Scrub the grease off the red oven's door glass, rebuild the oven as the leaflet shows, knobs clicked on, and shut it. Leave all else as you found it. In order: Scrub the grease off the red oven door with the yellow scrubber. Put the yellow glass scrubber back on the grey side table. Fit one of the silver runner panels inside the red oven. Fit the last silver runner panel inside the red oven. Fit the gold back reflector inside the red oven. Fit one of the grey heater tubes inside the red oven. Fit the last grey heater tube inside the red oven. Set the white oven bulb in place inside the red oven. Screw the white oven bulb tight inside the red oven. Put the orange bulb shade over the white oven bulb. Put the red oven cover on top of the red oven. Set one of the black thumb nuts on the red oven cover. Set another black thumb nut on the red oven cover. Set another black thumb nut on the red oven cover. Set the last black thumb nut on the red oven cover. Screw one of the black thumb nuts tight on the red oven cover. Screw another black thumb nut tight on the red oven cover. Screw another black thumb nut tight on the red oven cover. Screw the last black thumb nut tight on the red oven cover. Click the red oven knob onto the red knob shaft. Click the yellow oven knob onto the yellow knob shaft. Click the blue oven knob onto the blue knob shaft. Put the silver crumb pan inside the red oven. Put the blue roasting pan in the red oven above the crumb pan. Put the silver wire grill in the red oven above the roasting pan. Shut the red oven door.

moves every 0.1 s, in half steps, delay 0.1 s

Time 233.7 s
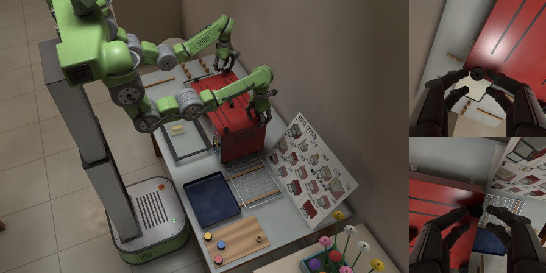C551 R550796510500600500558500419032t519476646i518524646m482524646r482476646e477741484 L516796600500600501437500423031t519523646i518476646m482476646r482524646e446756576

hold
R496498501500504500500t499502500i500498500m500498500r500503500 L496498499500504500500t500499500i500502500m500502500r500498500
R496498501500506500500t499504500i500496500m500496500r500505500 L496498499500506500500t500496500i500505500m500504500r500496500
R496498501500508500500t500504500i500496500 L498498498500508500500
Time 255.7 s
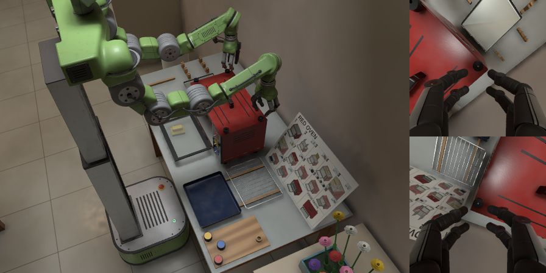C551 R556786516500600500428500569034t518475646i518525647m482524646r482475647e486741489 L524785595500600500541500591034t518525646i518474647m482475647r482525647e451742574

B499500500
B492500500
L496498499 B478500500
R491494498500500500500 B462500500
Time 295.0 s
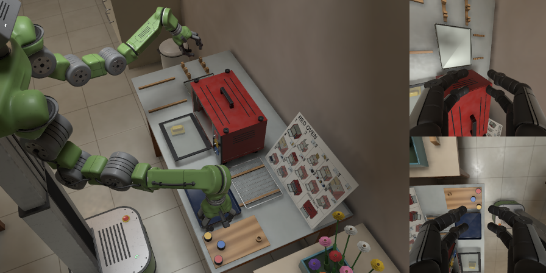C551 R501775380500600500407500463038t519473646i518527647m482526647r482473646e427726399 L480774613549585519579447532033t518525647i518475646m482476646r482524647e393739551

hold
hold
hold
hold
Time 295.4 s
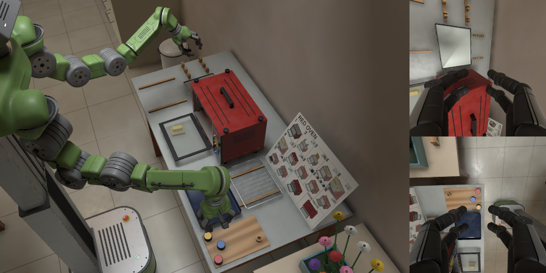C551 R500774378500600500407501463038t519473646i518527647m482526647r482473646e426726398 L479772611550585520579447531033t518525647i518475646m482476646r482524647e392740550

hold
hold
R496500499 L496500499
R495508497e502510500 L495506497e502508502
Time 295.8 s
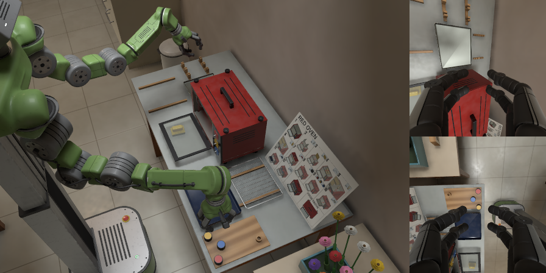C551 R501775379500600500407500463038t519473646i518527647m482526647r482473646e427726398 L480773612549585519579447531033t518525647i518475646m482476646r482524647e392739550

R495518497e504520499 L495516497e502518502
R498528498e504530501 L498526498e502526502
R498534500e504536501 L498534500e502532502
R498542502e504542501 L498544500e502538500
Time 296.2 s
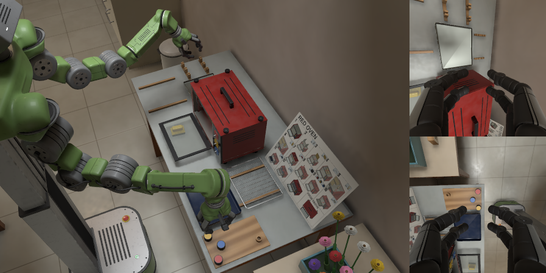C551 R500778379500600500407500463038t519473646i518527647m482526647r482473646e426730398 L479776612549585519579447531033t518525647i518475646m482476646r482524647e392743550

R498550500e502546500 L498552500e502542500
R498548498e502546500 L498548498e502542500
R496542499e502544500 L496540499e502540502
R496542499e502544502 L496540499e502540502
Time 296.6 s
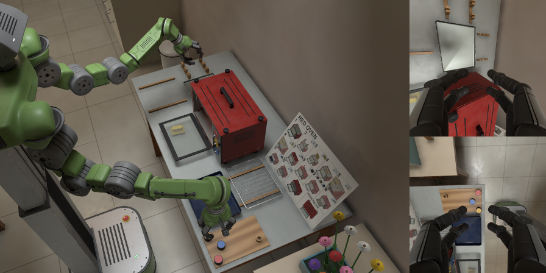C551 R500789379500600500407500463038t519473646i518527647m482526647r482473646e426740398 L479787612549585519579447531033t518525647i518475646m482476646r482524647e392753550

R498542500e504544501 L498542498e502540502
R498542500e504542501 L498542498e502540502
R498538500e504540499 L498538500e502540502
R498540500e504542499 L498540500e502540502
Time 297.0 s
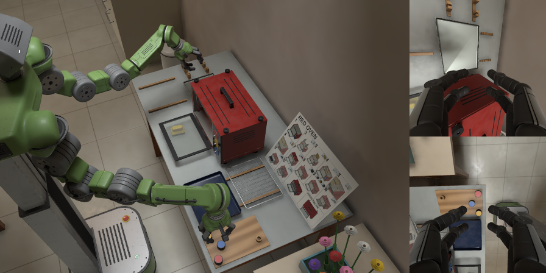C551 R500798379500600500407500463038t519473646i518527647m482526647r482473646e426749399 L479796612549585519579447531033t518525647i518475646m482476646r482524647e392762550

R498542498e504544499 L498542498e502540502
R496540499e502542500 L498540498e502540502
R496540499e502542500 L498540498e502540502
R498540500e504542501 L496540501e502540502
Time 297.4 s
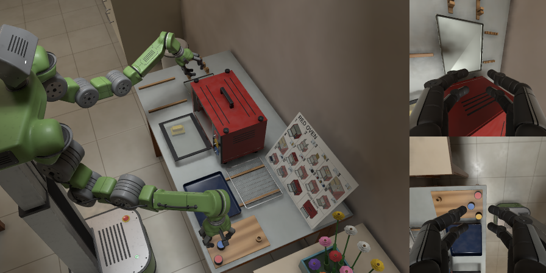C551 R500807379500600500407500463038t519473646i518527647m482526647r482473646e426758398 L479805612549585519579447531033t518525647i518475646m482476646r482524647e392771550

R498542500e504544501 L498542500e502540502
R498542500e504544501 L498542500e502540502
R498544500e502544500 L498542498e502542500
R498542500e504542499 L498542498e502542500
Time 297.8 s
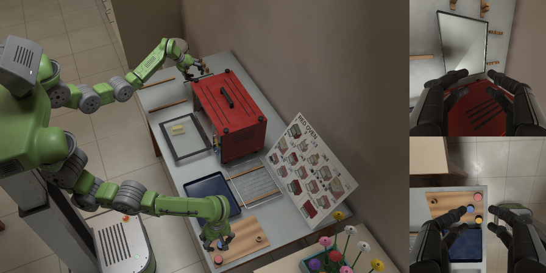C551 R500816379500600500407500463038t519473646i518527647m482526647r482473646e426768399 L479814612549585519579447531033t518525647i518475646m482476646r482524647e392780550

R498540498e502542500 L498540498e502540502
R498538498e504542499 L498538498e502540502
R498540500e502542500 L498538500e502540502
R498542500e502544502 L498542500e502542502
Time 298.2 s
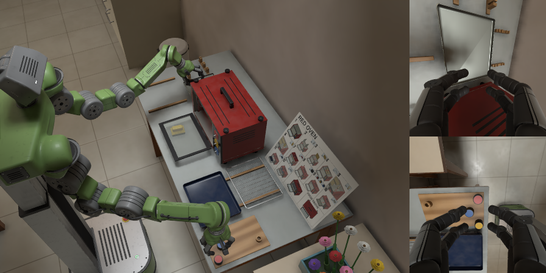C551 R500825379500600500407500463038t519473646i518527647m482526647r482473646e426777398 L479823612549585519579447531033t518525647i518475646m482476646r482524647e392789550

R496544501e502546500 L498544500e502542500
R498542500e502544500 L498544498e502542500
R498540500e504542499 L498538498e502540500
R498532498e504538499 L498532498e502538502
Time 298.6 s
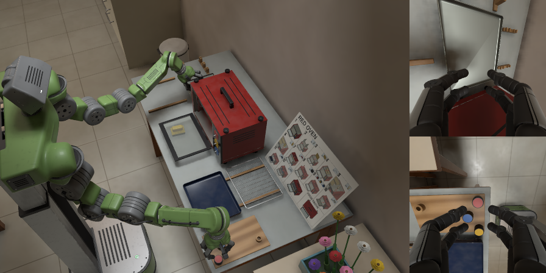C551 R500835379500600500407500463038t519473646i518527647m482526647r482473646e426786399 L479833612549585519579447531033t518525647i518475646m482476646r482524647e392799550

R498524498e504530499 L498524500e503532504
R498514498e504518499 L498514500
L496506499
R498500500 L498500498
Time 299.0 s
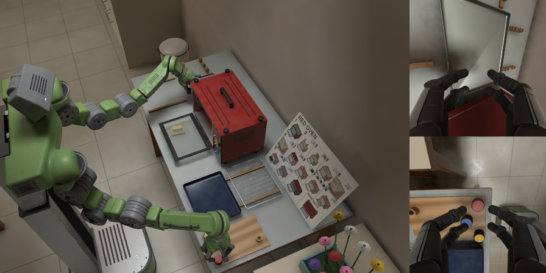C551 R500841379500600500407500463038t519473646i518527647m482526647r482473646e427792398 L479839612549585519579447531033t518525647i518475646m482476646r482524647e393806550

hold
hold
R498518498
R499536496
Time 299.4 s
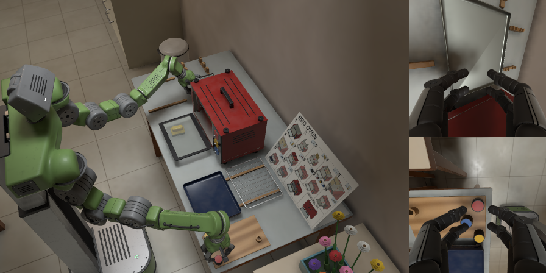C551 R500841379500600500407500463038t519473646i518527647m482526647r482473646e427793398 L479839612549585519579447531033t518525647i518475646m482476646r482524647e393806550

R499550494
R499554494
R497548496
R498536500
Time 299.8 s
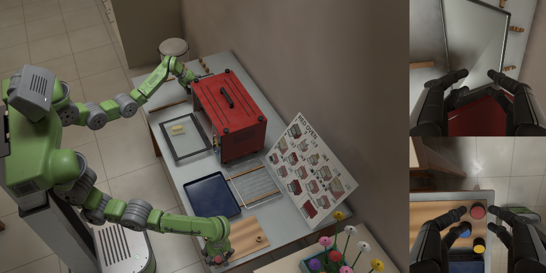C551 R500850378500600500407500463038t519473646i518527647m482526647r482473646e426798398 L479839612549585519579447531033t518525647i518475646m482476646r482524647e393806550

R498518500
hold
hold
R499498496t500502500i500497500m500497500r500502500
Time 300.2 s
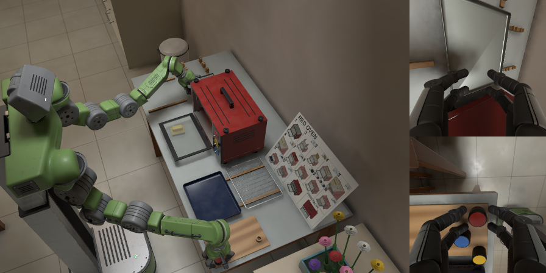C551 R500855378500600500407500463038t519473646i518527647m482526647r482473646e426801398 L479839612549585519579447531033t518525647i518475646m482476646r482524647e393806550

R499498494500502500500t500508500i500491500m500491500r500508500
R499498494t500512500i500488500m500488500r500511500
R498498498500498500500t500512500i500488500m500488500r500512500
Rt500501499i500497499m500497499r500502499
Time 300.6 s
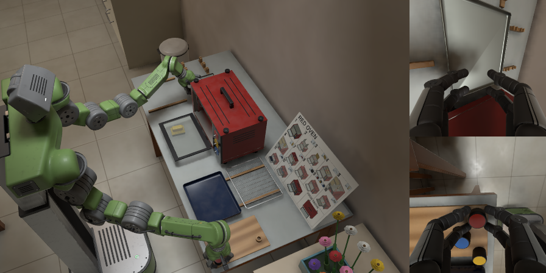C551 R501855377500600500407500464020t519483646i518518647m482518647r482481647e426801398 L479839612549585519579447531033t518525647i518475646m482476646r482524647e393806550

R498498500t500504498i500492497m500491496r500508497
Rt500508496i500486494m500485493r500514494
Rt500510496m500485494r500515494
hold
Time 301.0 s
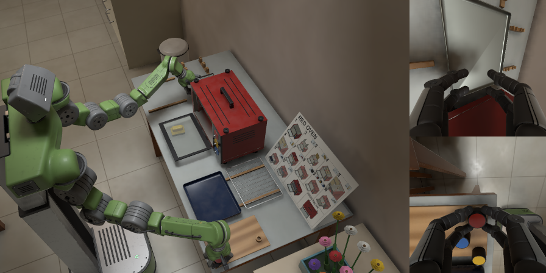C551 R501855377500600500407500463012t519485645i518513645m482514646r482484646e426801398 L479839612549585519579447531033t518525647i518475646m482476646r482524647e393806550

Rr500514494
Ri500488495r500515495
Rm500486494r500515494
Rt499509497i500487494m500485494
R498494500r500516494
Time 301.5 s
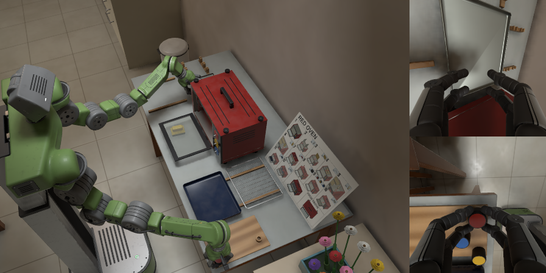C551 R501855377500600500407500463012t519486645i518513645m482514645r482484645e426801398 L479839612549585519579447531033t518525647i518475646m482476646r482524647e393806550

R498476500i500486494
R498456502t500510496m500484493r500517493
R496440511500498498500
R495432525501496496500i500485494m500483493
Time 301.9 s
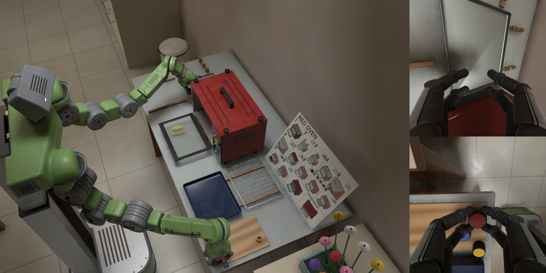C551 R501849377500600500407500463011t519486645i518513645m482514645r482485646e427798398 L479839612549585519579447531033t518525647i518475646m482476646r482524647e393806550

R493438558502490489500i500485493r500518492
R491448589503484483500t499512495i500483492m500481491r500520491
R489456612502480481500i500482492e463526542 Le502496502
R489460622504478479500e468540543 Le502494502
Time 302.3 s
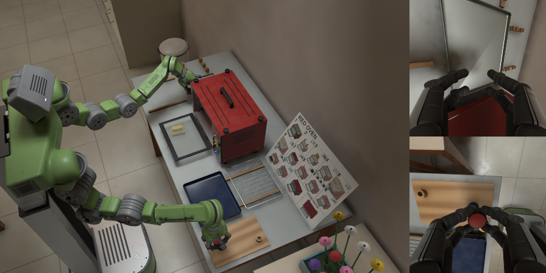C551 R500837392510599501411510455010t519487645i518513645m482513645r482485645e422796403 L479839612549585519579447531033t518525647i518475646m482476646r482524647e393806550

R488462625506476476500
R487462623506476476500
R489462622504476477500
R488464625504476477500
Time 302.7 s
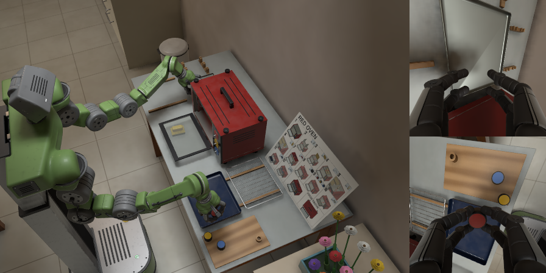C551 R499829418526596507423525441010t519487645i518513645m482513645r482485645e414802412 L479839612549585519579447531033t518525647i518475646m482476646r482524647e393806550

R486464625500474469500
R483464623495470462500
R477468621488466449500
R472470620482462438500
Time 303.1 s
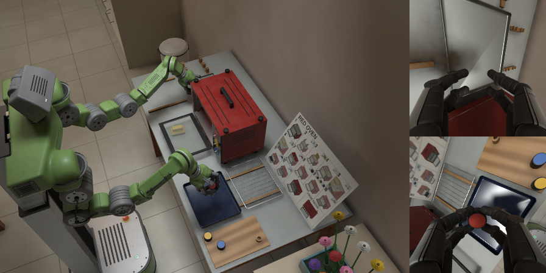C551 R497821445547587511445539426010t519487645i518513645m482513645r482485645e407808419 L479839612549585519579447531033t518525647i518475646m482476646r482524647e393806550

R469474612476460427500
R469478604471460422500
R469484594468460421500
R474486585468460421500
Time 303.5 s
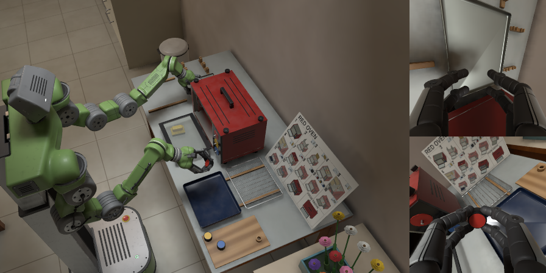C551 R492815470582555515491538408010t519487645i518513645m482513645r482485645e391821422 L479839612549585519579447531033t518525647i518475646m482476646r482524647e393806550

R477490578471464426500
R481492571475470436500
R488496562479476447500 L498498498
R494500552484480460500
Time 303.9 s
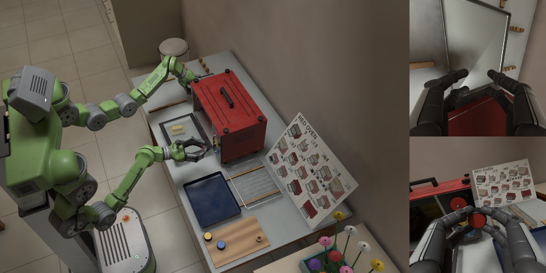C551 R488811487595515529527513405010t519487645i518513645m482513645r482485645e381831416 L479839612549585519579447531033t518525647i518475646m482476646r482524647e393806550

R501502545491486473500
R504502540495492483500
R505504527496496491500i501483493m501482492r501521491
R505502513
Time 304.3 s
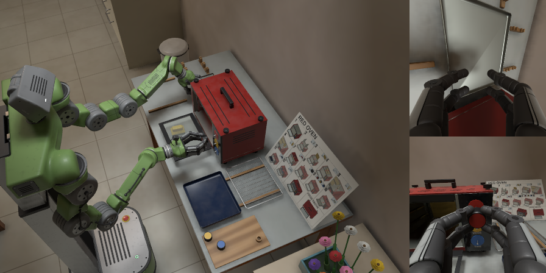C551 R488811497593500537537500407010t519487645i518513645m482513645r482485645e382834417 L479839612549585519579447531033t518525647i518475646m482476646r482524647e392806550

R503500504
hold
Ri501482492m501481492r501520491
hold
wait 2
